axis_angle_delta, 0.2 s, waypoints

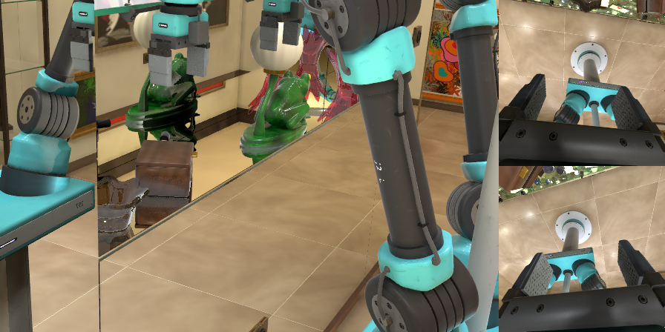R 521 -224 335, 0 0 -100, 0 -100 0, 94. L 491 200 333, 0 0 -100, 0 -100 0, 94. Camera -198 1155 589, 46 -82 -34, -86 -51 6

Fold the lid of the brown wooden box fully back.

right gripper: 8.8
